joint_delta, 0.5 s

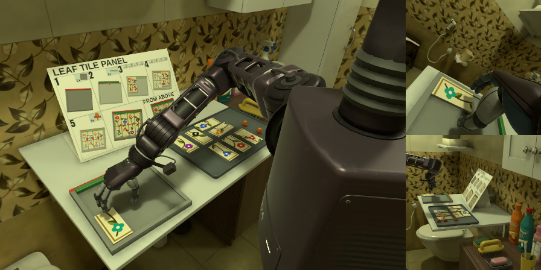R joints 67 77 -99 126 36 -30 42, 414 -206 61, 11 7 -99, 83 54 13, 55, tips 13 6 105, 20 73 106, 5 73 105, -8 34 55, -18 33 49. Torso joints 768. Base. Camera 209 248 577, 2 -83 -55, -100 -6 5

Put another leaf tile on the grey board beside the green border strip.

R425604558562362325826501t500500500i500500500m500500500r500500501l500500500 B500500500
